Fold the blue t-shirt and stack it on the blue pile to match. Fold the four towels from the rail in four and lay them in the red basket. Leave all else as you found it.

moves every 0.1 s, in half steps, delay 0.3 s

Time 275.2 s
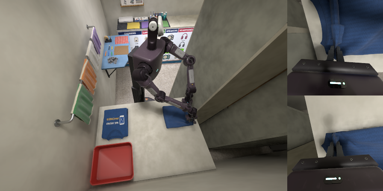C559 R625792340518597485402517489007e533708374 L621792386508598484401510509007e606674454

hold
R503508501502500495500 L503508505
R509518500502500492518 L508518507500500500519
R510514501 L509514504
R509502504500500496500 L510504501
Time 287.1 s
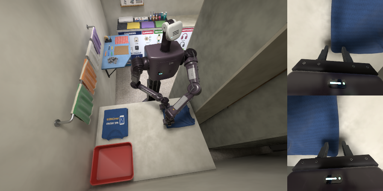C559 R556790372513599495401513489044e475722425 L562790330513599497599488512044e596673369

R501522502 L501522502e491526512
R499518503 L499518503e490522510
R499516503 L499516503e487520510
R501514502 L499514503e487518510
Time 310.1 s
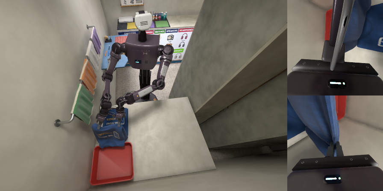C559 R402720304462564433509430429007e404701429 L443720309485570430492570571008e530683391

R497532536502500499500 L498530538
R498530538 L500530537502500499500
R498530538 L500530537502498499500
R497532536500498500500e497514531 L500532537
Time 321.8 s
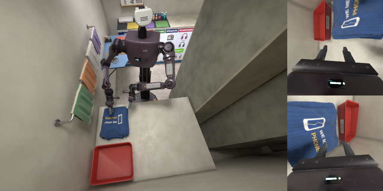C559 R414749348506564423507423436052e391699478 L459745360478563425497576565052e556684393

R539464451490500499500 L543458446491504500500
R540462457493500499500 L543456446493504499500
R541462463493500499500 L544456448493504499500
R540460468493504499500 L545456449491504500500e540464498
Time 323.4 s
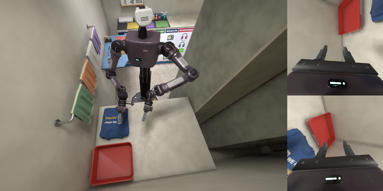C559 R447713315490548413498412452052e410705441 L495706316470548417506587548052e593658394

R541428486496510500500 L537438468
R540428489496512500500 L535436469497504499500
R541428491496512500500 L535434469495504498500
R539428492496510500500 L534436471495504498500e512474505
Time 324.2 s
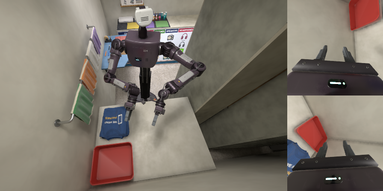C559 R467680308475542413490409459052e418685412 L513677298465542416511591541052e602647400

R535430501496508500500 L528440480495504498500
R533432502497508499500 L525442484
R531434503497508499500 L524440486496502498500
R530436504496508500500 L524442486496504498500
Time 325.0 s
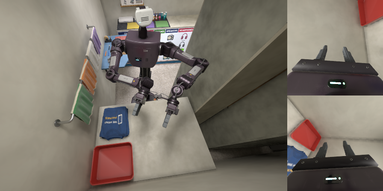C559 R484651307463537415485407466052e433660397 L527651289462538416515592535052e604640402

L495498503
hold
hold
L498498505
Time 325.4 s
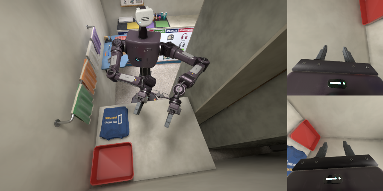C559 R485648307462537415485407466052e436657396 L528648288462537415515593534052e604638402

R496498505 L494498506
L493498504
hold
hold
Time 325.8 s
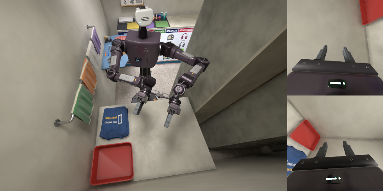C559 R485648307462537415485407466052e436657396 L528648288462537415515593534052e604638402

hold
B500500499
B500502494
B500506486
B499511476
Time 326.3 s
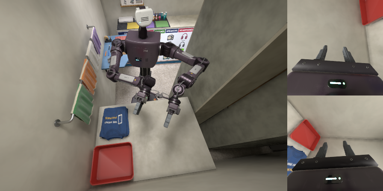C559 R485648307462537415485407466052e435657396 L527648288462537415515593534052e604638402

B499516467
B499520459
B500524451
B500527444
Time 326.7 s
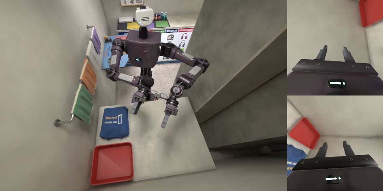C559 R481648307460537416484407467052e435657399 L523648287460537416516593534052e603638397

B500530437
B500532432
B500534428
B500536425
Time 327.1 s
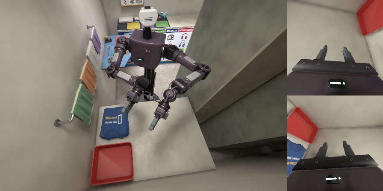C559 R465648310447537424479407470052e434657407 L504648284447537424521593531052e600638381

B500537423
B500537421
B500537421
B501537423
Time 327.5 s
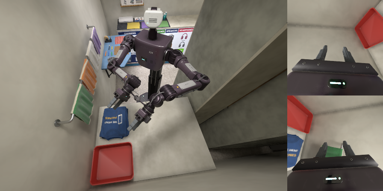C559 R443648319431537437473407475052e434657420 L475648284431537438528593525052e590638358

B501536425
B500534428
B500532432
B500529438
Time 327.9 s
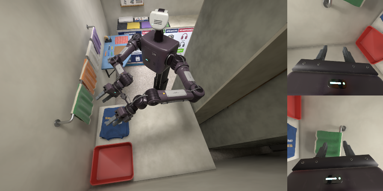C559 R422648333418537456468407482052e438657434 L444648293418537456533593518052e574638336

B499526445
B499523451
B500519459
B500515468
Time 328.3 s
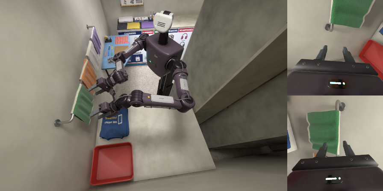C559 R409648348411537472465407489052e444657445 L423648303412537472536593511052e556638320

B499511477
B499507486
hold
hold
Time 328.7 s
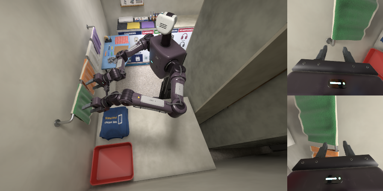C559 R400648361408537486464407494052e448657451 L407648315408537486537593506052e544638313

hold
hold
hold
hold
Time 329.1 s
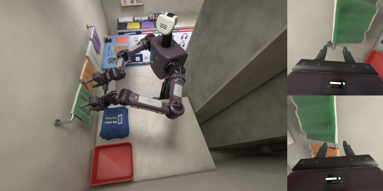C559 R399648364408537488463407495052e450657453 L405648318408537488537593505052e542638311

hold
hold
hold
hold
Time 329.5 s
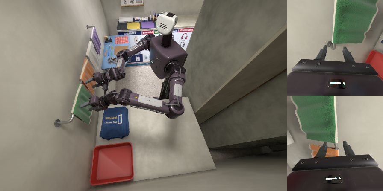C559 R399648364408537488463407495052e450657452 L405648318408537488537593505052e542638311

R494500506499500498500 L494498506499500498500
R488502507501500497500 L485500506501500497500
R481502506502500495500 L477502508500500496500
R474502508501502493500 L474502508502502495500
R471506510501502493500 L471502510501502493500
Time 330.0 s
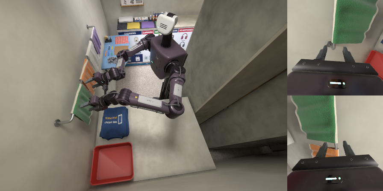C559 R399648364408537488463407495052e450658452 L405648318408538488537593505052e541638312

R470506508501500493500 L468504509501500493500
R467506507501500493500 L467506507501500493500
R466510505501500493500 L466510505500502491500
R467512503500500496500 L465510504
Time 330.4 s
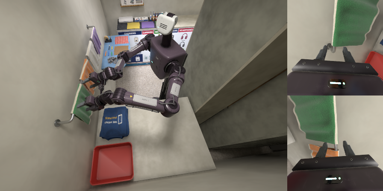C559 R392650364410542489458409495052e451660451 L398649318410542489542591505052e534636314

R467512503 L467512503
R469512502 L469514502
R471514502 L469514502
R476514502 L473514501
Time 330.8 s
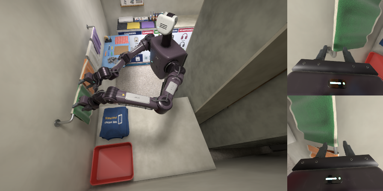C559 R384652365412547490454412494052e453662449 L390652319412547490546588505052e525635318

R478512501 L478514501
R485510502 L484510500
R489508501 L489508501
hold
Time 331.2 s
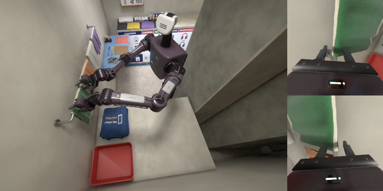C559 R377656364412547490454412494052e454663447 L382656318412547490547588505052e519636321

hold
L502498503
L502498503
hold
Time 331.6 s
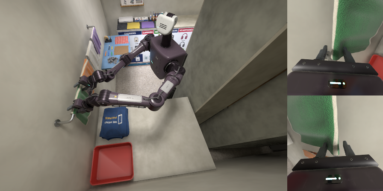C559 R374658363412547490454412494052e455663446 L379658318412547490546588505052e516637323

hold
hold
hold
hold
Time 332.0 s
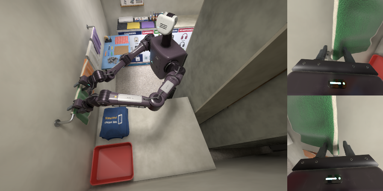C559 R374658363412547490454412494052e455663446 L379658318412547490546588505052e516637323

hold
hold
hold
hold
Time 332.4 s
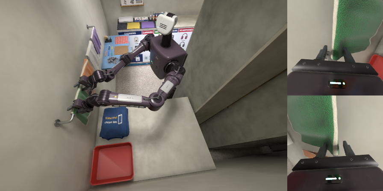C559 R374658363412547490454412494052e455663446 L379658318412547490546588505052e516637323

hold
hold
hold
hold
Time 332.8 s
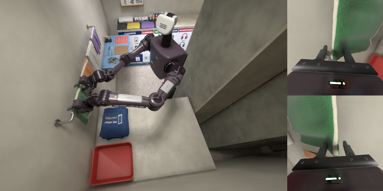C559 R374658363412547490454412494052e455663446 L379658318412547490546588505052e516637323

hold
hold
hold
R503498505499500498497 L502498503500500500497
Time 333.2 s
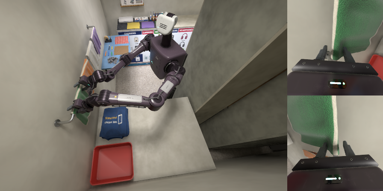C559 R374658363412547490454412494052e455663446 L379658318412547490546588505052e516637323

hold
hold
R500498504501500502497
L503498505500500500497
R503498505500500500497
